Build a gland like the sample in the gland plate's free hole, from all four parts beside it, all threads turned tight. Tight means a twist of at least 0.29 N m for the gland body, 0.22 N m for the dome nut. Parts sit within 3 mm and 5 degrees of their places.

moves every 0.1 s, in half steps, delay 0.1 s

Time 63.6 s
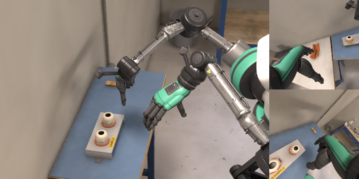C538 R480764582499600500482500598051t515501624i515592626m506543574r490540566l479539557e545707616 L516725504500600500596500529096t515512623i521394624m504394625r487393622l472396602e584707443

Rl500500502
hold
hold
hold
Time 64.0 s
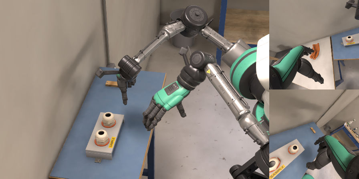C538 R480764582500600500482500598051t515501624i515592626m506543574r490540566l479539559e545707616 L515726504500600500596500529096t515512623i521394624m504394625r487393622l472396602e584707443

hold
hold
hold
hold
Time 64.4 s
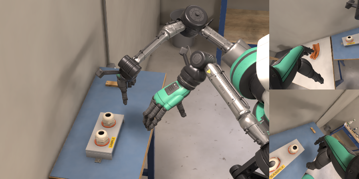C538 R480764582500600500482500598051t515501624i515592626m506543574r490540566l479539559e545707616 L515726504500600500596501529096t515512623i521394624m504394625r487393622l472396602e584707443

hold
hold
hold
hold
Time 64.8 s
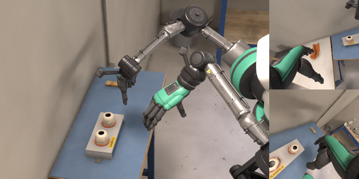C538 R480764582500600500482500598051t515501624i515592626m506543574r490540566l479539559e545707616 L515726504500600500596501529096t515512623i521394624m504394625r487393622l472396602e584707443

done
